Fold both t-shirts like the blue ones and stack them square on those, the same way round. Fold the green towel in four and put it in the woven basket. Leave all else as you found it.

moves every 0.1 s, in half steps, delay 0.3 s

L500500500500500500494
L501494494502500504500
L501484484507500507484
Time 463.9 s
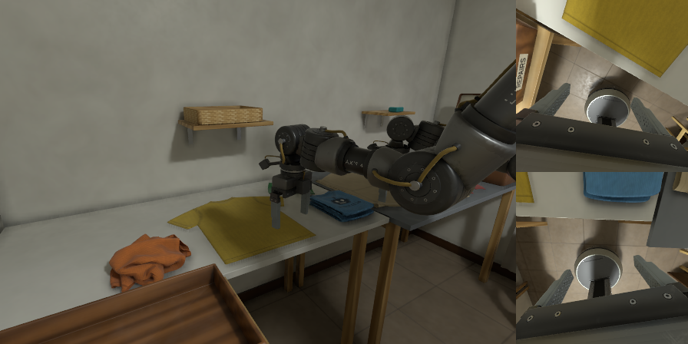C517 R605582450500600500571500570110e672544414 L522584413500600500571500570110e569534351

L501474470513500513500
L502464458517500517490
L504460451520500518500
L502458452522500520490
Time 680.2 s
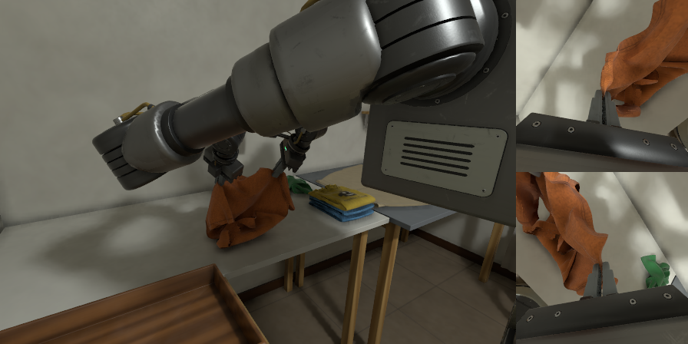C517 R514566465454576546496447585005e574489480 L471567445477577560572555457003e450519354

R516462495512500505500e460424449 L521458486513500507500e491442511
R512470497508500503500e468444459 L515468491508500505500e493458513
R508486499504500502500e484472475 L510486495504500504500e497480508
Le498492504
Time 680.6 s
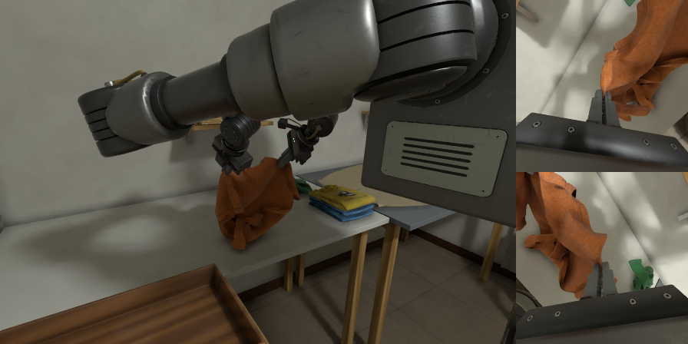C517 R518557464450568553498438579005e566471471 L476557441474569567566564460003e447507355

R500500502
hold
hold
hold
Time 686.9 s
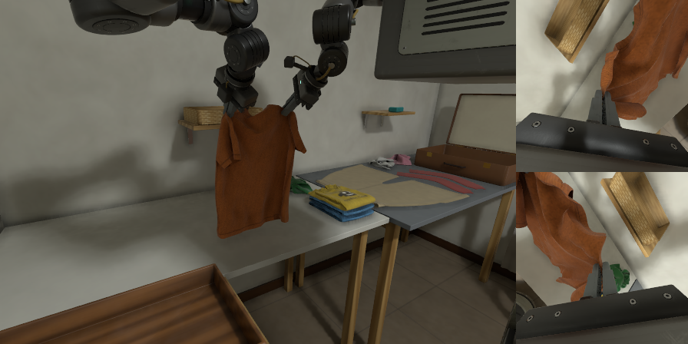C517 R519517464449566554499436577005e564430468 L478517440472567569565566462003e447467356

hold
hold
B493500500
B480500500
B464500499
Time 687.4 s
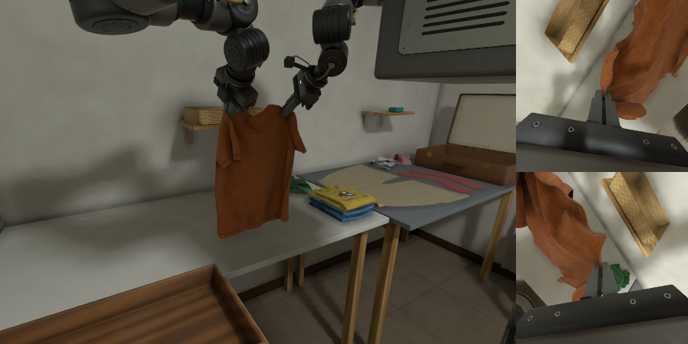C517 R519517464449566554499436577005e564430468 L478517440472567569565566462003e447467356

B452500499
B443500499
B439500499
B441500499
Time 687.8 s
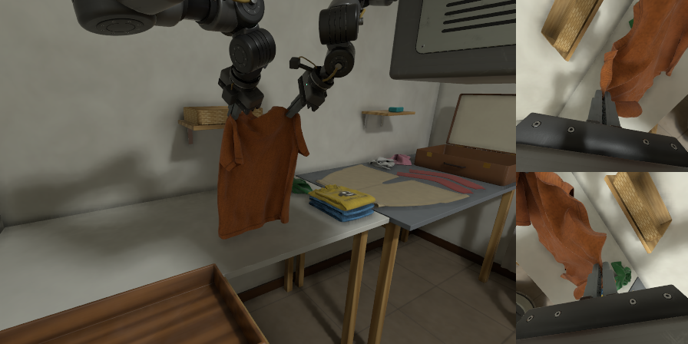C517 R526518456449567554499437577005e573430459 L485518432473567569565566461003e455467347

B447500499
B458500499
R491506511 B472500500
B487500500
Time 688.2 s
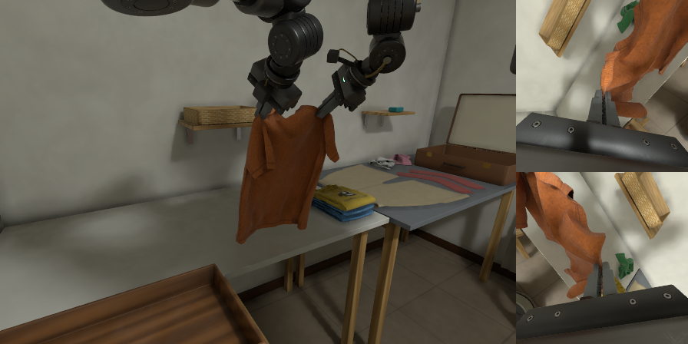C517 R545516435449566555499436577005e589430441 L504516411472566570564567462003e471467329

hold
hold
hold
hold
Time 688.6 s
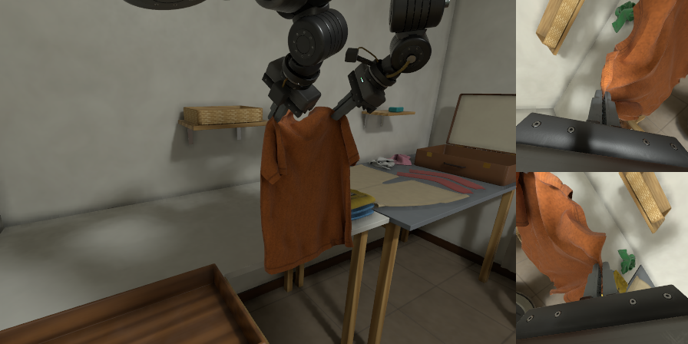C517 R549517430449566555499436577005e594430435 L508517407473566569564566462003e476467324

hold
hold
hold
hold
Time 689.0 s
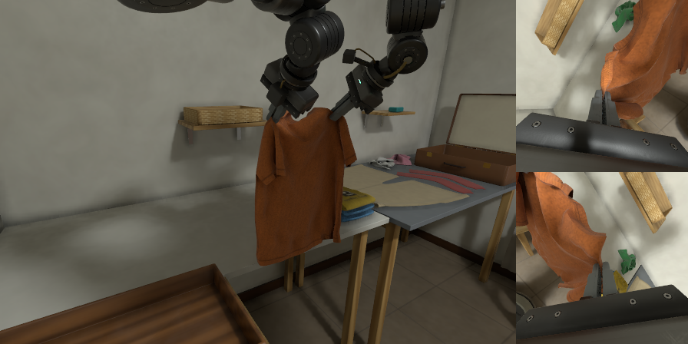C517 R548517431449566555499436577005e594430435 L507517407473567569564566462003e476467324

hold
hold
hold
hold
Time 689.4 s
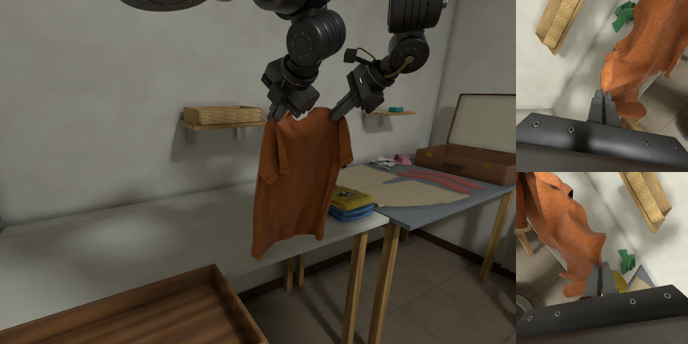C517 R548517431449567555499436577005e594430435 L507517407473567569564566462003e476467324

hold
hold
hold
hold
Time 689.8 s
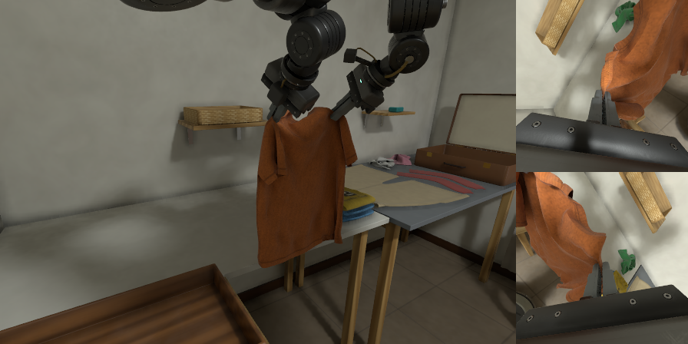C517 R549517431449566555499436577005e594430435 L508517407473567569564566462003e476467324

hold
hold
hold
hold
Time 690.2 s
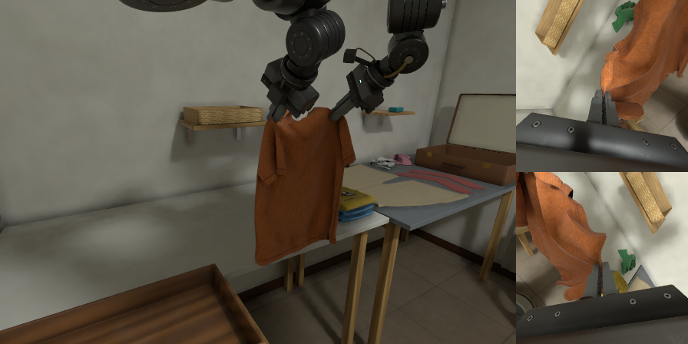C517 R548517431449566555499436577005e594430435 L507517407473567569564566462003e476467324

hold
hold
hold
hold
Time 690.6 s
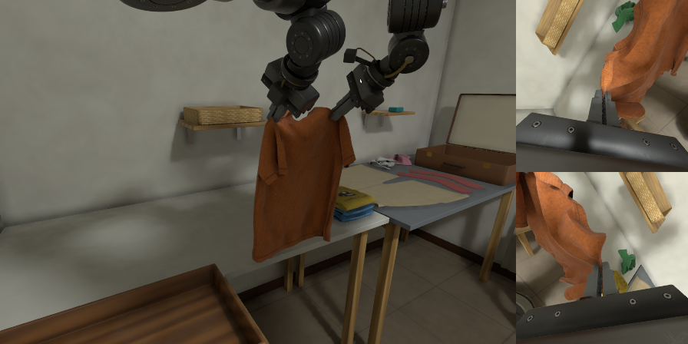C517 R548517431449566555499436577005e594430435 L507517407473567569564566462003e476467324

hold
hold
hold
hold
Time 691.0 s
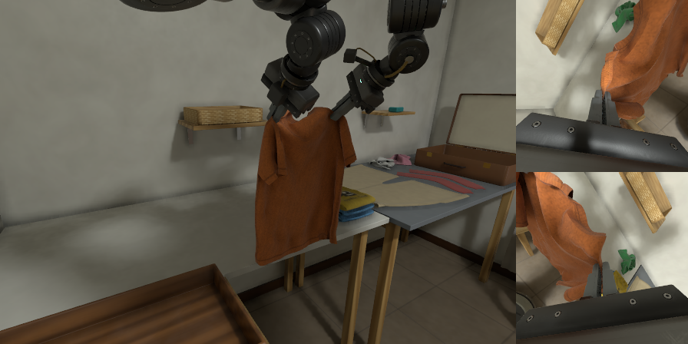C517 R549517431449566555499436577005e594430435 L507517407473567569564566462003e476467324

hold
hold
hold
hold
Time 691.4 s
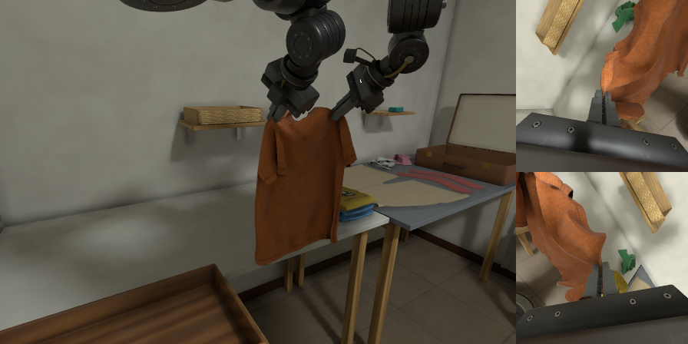C517 R548517431449566555499436577005e594430435 L507517407473567569564566462003e476467324

hold
hold
hold
hold
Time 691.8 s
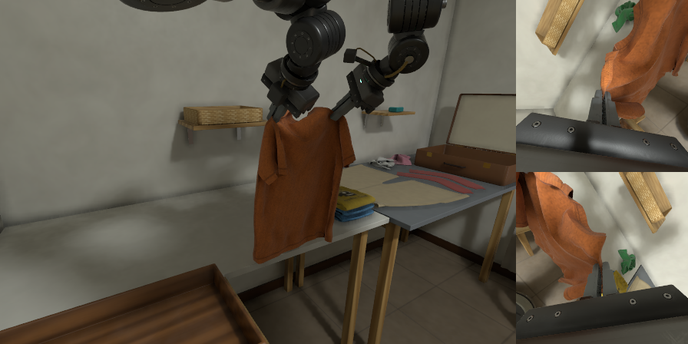C517 R548517431449566555499436577005e594430435 L507517407473567569564566462003e476467324

hold
hold
hold
hold
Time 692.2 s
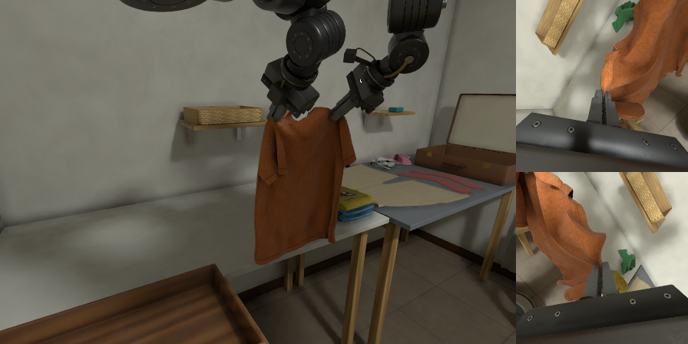C517 R548517431449566555499436577005e594430435 L507517407473567569564566462003e476467324

hold
hold
hold
hold
hold
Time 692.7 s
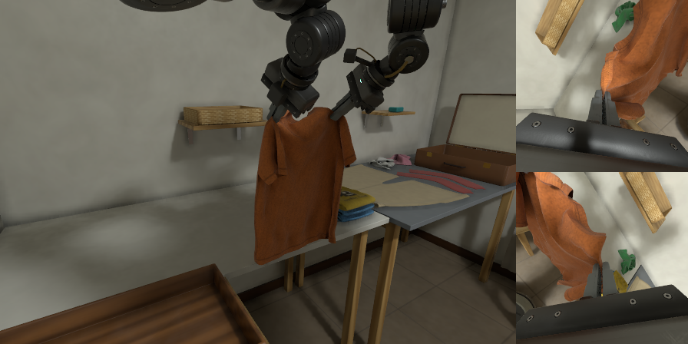C517 R548517431449566555499436577005e594430435 L507517407473567569564566462003e476467324

hold
R500502500 L500502500
R500516500e494502495 L496514500e497502492
R500532502e487504489 L492532499498500500500e495514484
R498552504498500498500e485516489 L488552499498500498500e496536472
R496566504e490536501 L486566499
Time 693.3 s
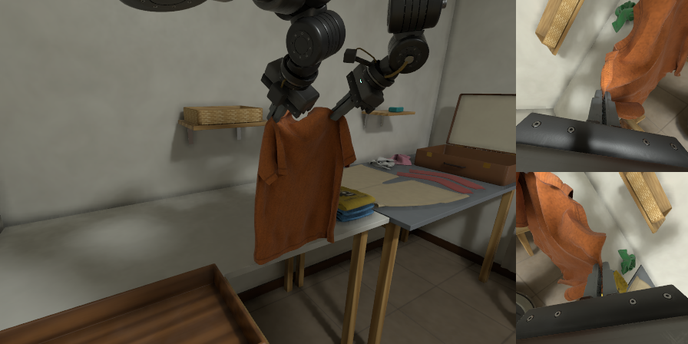C517 R548517431449566555499436577005e594430435 L507518407473567569564566462003e476467323

R496574504498500498500 L486572499498500498500
R499574506498500498500 L486574499498500498500
R499574506494498497500 L490574501496500496500
R496572504492498495500e540578543 L492574501494500497500
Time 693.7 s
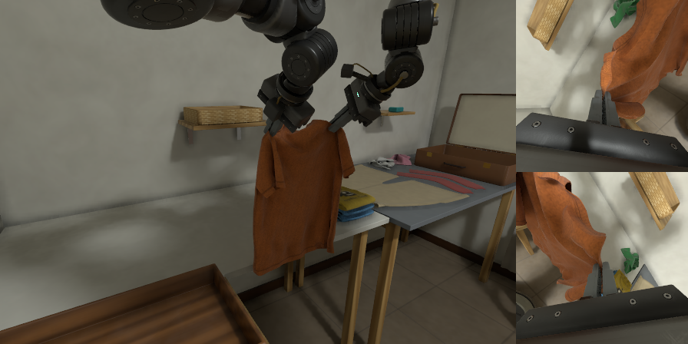C517 R548529432450567554499437578005e591437434 L505529407473568568565565461003e475476318

R496574502490500495500e552594550 L492574501492502495500
R496576504490500495500e558598543 L492574501490502495500
R494574504490500495500 L492572501490500495500
R492572503490498495500 L494574501490500495500
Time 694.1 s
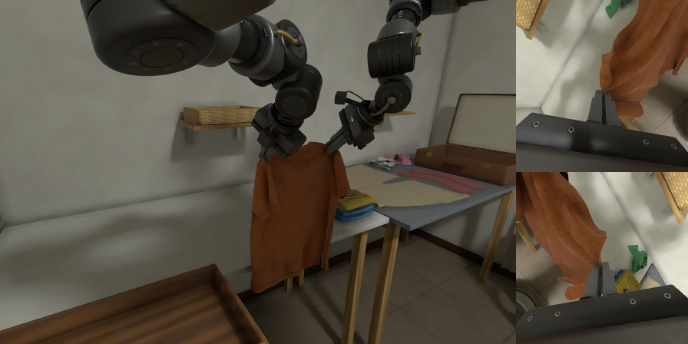C517 R547544433452571551496440580005e597453442 L502544407475572565567562458003e477485313

R492570501490498495500 L494574499490500495500e515524509
R492572501490500495500e529556508 L492574499491500493500e515522511
R492572503490500495500 L492572503491500493500
R493574507488500495500 L492574505490500495500
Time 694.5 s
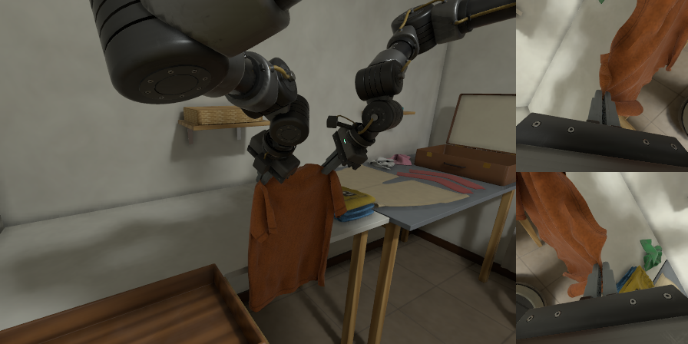C517 R546559434455576546494446584005e604466445 L501559408478577559569556454003e480491314

R489572509488498495500 L493572509490500495500
R491572511488498495500e517554492 L491572509490500495500
R489572511490498495500 L491572509489500493500
R491568511490500495500 L491568509489500493500
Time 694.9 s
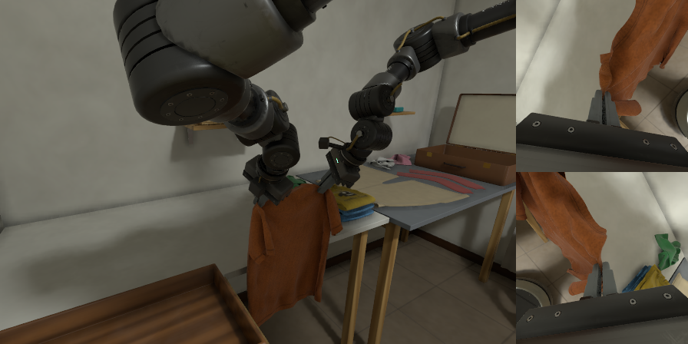C517 R544574435458581540493453588005e607477444 L499574409481582554571549450003e484496318

R491554509492500497500 L493556509492500495500
R493538507494500497500 L494540504494500499500
R496520504496500498500 L496520502
R500506500 L498504500498500500500
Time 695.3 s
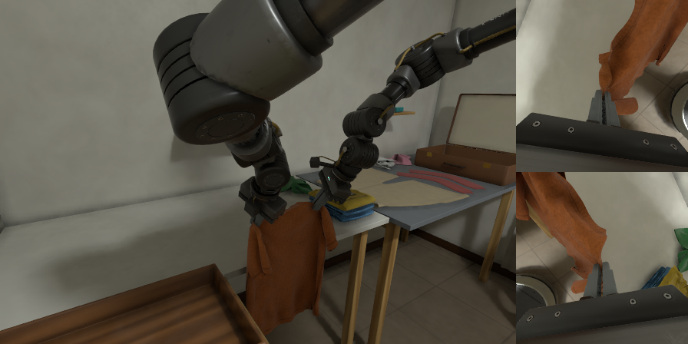C517 R542589437461586533490460591005e608487441 L497589411485587548574542447003e490501323

hold
hold
L500500500
L500500500
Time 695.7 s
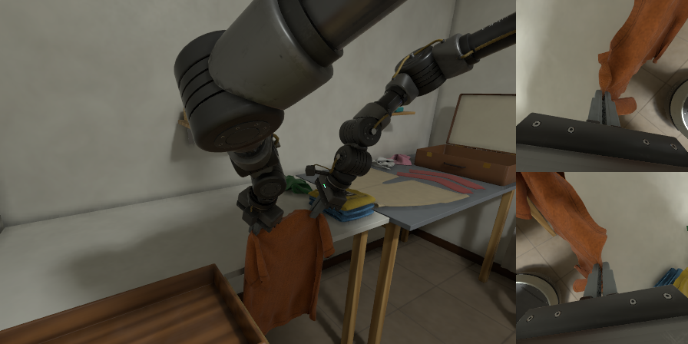C517 R541593438462587531490462592005e608488440 L496593411486588546574540446003e492502325

hold
hold
hold
hold
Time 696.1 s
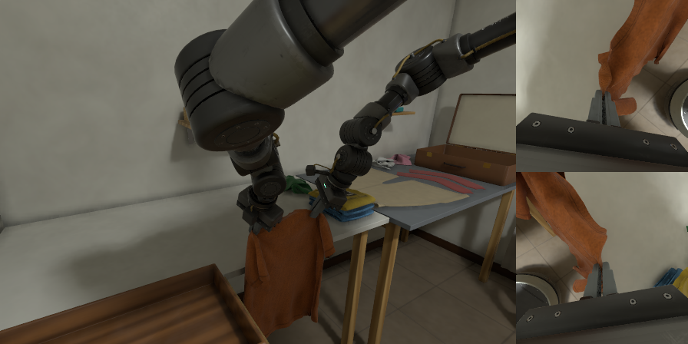C517 R541593438462587531490462592005e608488440 L496593411486588546574540446003e492502325

hold
hold
hold
hold
